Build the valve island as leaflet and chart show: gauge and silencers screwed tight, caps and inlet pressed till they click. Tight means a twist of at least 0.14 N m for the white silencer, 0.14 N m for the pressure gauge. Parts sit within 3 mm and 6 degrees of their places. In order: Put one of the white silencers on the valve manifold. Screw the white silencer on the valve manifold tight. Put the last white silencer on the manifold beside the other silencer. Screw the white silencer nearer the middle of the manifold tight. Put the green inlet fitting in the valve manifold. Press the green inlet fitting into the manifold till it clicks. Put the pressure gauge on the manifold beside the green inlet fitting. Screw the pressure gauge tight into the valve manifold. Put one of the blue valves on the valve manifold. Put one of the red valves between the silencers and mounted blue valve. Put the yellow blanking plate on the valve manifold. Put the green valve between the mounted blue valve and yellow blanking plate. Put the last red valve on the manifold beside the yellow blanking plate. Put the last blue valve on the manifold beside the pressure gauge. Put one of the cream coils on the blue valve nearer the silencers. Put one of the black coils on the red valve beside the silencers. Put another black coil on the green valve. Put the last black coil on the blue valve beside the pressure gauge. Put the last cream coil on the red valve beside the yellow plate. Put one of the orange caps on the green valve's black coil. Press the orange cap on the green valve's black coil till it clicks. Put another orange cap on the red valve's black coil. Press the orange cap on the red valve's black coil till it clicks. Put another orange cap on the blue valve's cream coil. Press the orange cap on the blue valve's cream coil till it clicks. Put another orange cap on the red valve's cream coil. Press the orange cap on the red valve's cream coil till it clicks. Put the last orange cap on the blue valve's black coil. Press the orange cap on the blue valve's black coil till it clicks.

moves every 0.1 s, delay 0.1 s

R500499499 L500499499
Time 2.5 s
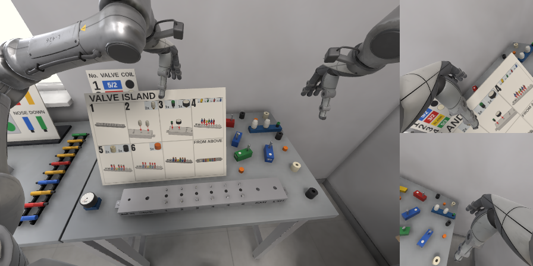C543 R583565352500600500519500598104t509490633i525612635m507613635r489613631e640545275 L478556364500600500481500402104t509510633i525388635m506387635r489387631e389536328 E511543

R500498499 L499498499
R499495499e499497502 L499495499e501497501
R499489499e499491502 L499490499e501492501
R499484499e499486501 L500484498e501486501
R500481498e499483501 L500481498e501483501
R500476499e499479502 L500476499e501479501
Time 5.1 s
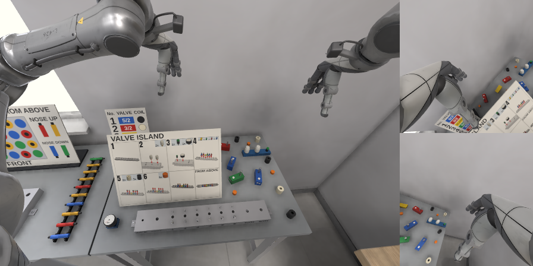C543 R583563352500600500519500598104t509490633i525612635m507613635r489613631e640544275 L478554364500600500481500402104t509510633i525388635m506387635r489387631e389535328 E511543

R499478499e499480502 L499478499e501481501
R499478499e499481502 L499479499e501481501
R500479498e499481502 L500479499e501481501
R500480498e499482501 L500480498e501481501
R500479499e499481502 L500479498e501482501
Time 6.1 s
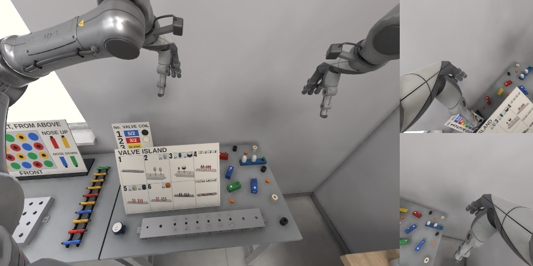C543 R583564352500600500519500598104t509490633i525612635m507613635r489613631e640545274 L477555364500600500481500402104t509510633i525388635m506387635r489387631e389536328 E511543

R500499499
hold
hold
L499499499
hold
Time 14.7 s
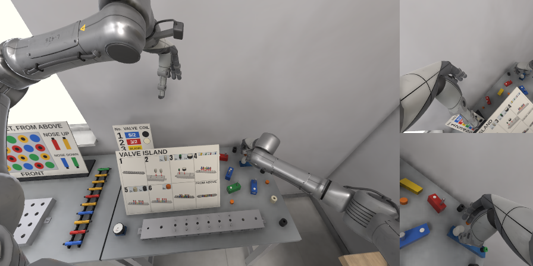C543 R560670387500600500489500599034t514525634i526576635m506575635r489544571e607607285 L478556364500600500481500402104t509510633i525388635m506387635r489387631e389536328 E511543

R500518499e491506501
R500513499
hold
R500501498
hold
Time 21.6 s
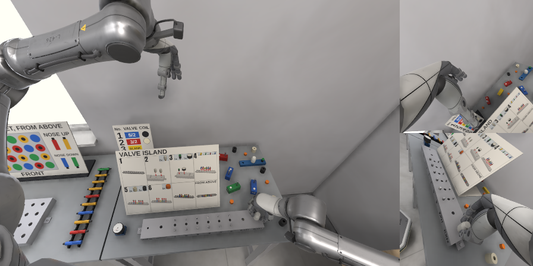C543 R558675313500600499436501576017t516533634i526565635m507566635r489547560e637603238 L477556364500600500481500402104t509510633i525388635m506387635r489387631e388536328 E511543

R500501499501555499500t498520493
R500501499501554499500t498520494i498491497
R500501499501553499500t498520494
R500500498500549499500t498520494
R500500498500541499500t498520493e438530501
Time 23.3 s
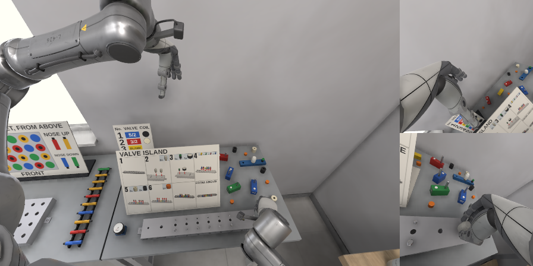C543 R558675314500600500543500590021t515531634i526568635m507568636r489547560e594641217 L478556365500600500481500402104t509510633i525388635m506387635r489387631e389536328 E511543

R501499498500450500500i500505500m500507500r500499505
R501498498500446501500t500498500m500505500r500499506e574445525
R501498499500445501500m500501500r500499506
R501498499500445502500m500499500r500499505
R500498499499445502500r500498504
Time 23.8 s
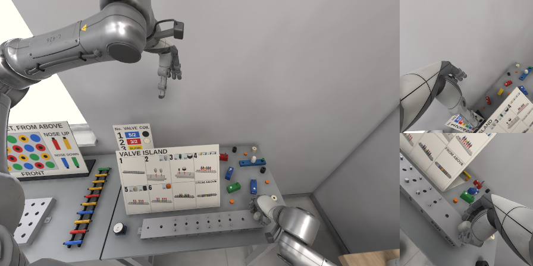C543 R558675313502600500460500592031t515527634i526573635m507575636r489546567e627619226 L478556365500600500481500402104t509510633i525388635m506387635r489387631e389536329 E511543

R500498499499445502500m500499500
R502498500499445501500
R503497501499447501500r501500501e500427585
R503497501499450500500
R500497500498449500500
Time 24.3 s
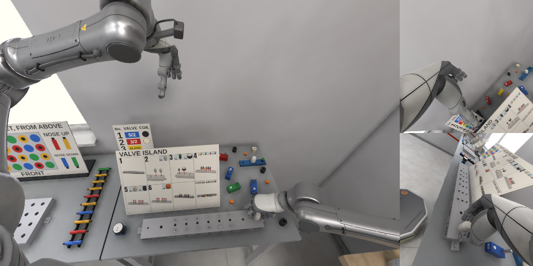C543 R558676313501600501402501519030t515527634i526573635m507574635r489544571e641583260 L478556364500600500481500402104t509510633i525388635m506387635r489387631e389536328 E511543

R499497499498447500500
R497496499498445500500
R498497499498444500500
R498498499498444499500e462504542
R499499499499444499500
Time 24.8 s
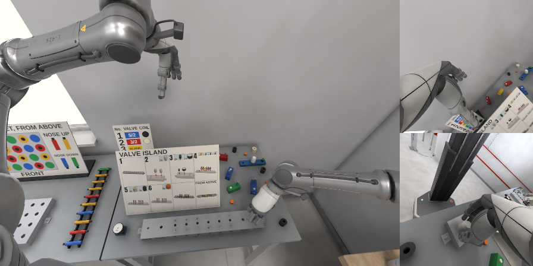C543 R558676313500600502426501433030t515527634i526573635m507574635r490544571e629577284 L478556364500600500481500402104t509510633i525388635m506387635r489387631e389536328 E511543

R499499499499444498500e461499537
R499498499499445498500
R499498500500445498500
R500499499500444499500e466496525
R500499499500444499500
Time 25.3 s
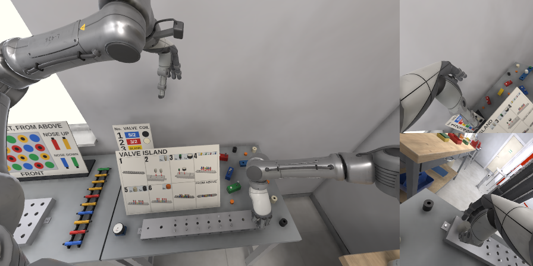C543 R558675313499600500514501401030t515527634i526573635m507574635r490544571e612576300 L478556364500600500481500402104t509510633i525388635m506387635r489387631e389536328 E511543

R500499499500445499500
R500499499501445499500
R500499499501445499500
R500499499501449499500
R500499499501456499500
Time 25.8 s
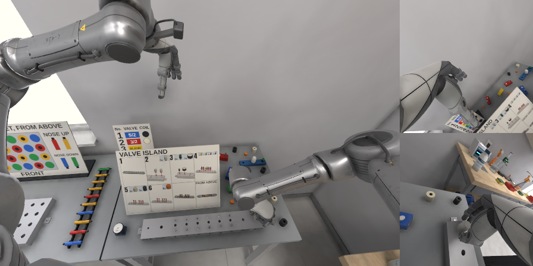C543 R558675313499600500590501455030t515527634i526573635m507574635r490544571e601573308 L478556364500600500481500402104t509510633i525388635m506387635r489387631e389536328 E511543

R500499499501470499500
hold
hold
R500499499
R500499499500500500500m500499500
Rt501503500i500496500m500495500
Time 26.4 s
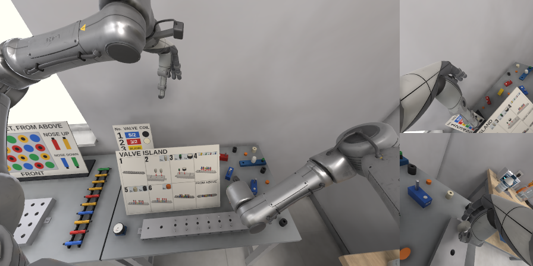C543 R558675313500600500600500498030t515527634i526573635m507574635r490544571e599571310 L478556364500600500481500402104t509510633i525388635m506387635r489387631e389536328 E511543

R501499499t501504500
Ri500496500m500495500
R501498499500501500500t501503500i500495500m500494500
Rt500503500
R501499499500501500500t500499500i500495500m500494500
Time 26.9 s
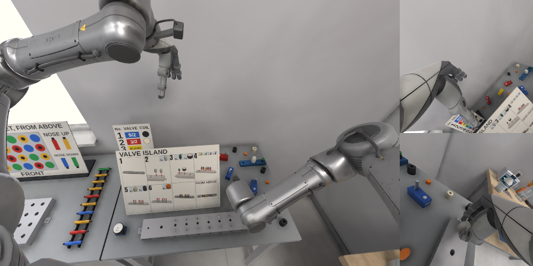C543 R558675313500600500600500497020t515531634i526568635m507567636r490544571e599571310 L478556364500600500481500402104t509510633i525388635m506387635r489387631e389536328 E511543

R501500499500503500500t500502500i499499500m500498499
R500500499500506500500t501511497i499496498m500495497r500500498
R500500499501516500500t502520494i498493497m499492495r499500497
R500499499501528500500t502522493i498491497m499490495
R501499499500541500500t502521493i498490497m499490496r500500497
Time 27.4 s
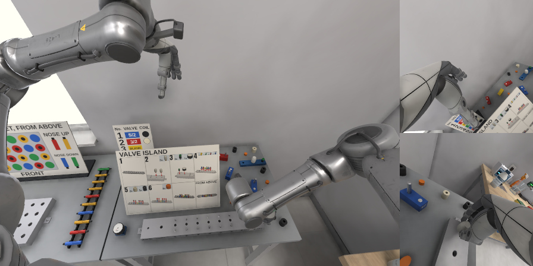C543 R558675313500600501598500481017t516532634i525566635m507565635r489544569e599572310 L478556364500600500481500402104t509510633i525388635m506387635r489387631e389536328 E511543

R501499499500550501500t502520494r500500497
R501499499500555501500t502520494i499490497r500500497e515506490
R501499499500556500500t501520494r500500497
R501499499500556500500t501521493r500501497
R502499499500556501500t501521493r500501497
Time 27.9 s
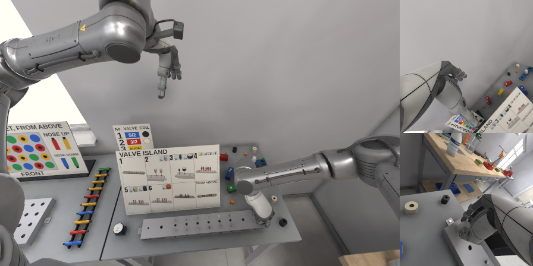C543 R558675313500600501555500416017t516532634i526566635m506564635r489544565e605575305 L478556364500600500481500402104t509510633i525388635m506387635r489387631e389536328 E511543

R502499499500556501500t501521493r500501497e530505477
R502499499500557501500t501521493
R502499499500557501500t501521493r500501498e534501470
R502499498500557501500t501520493
R502499498500556501500t501520493r500501499
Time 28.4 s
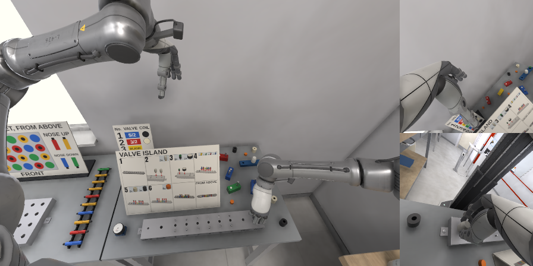C543 R558675313501600500451501413016t516533634i526566635m506564635r489546561e621577292 L478556364500600500481500402104t509510633i525388635m506387635r489387631e389536328 E511543

R502499498501556501500t501520493e534497461
R502500498501555501500t501520493
R503500498501555500500t501520493
R502500497500553501500t500520494e525513451
R501500497501550501500t500519494e520533439
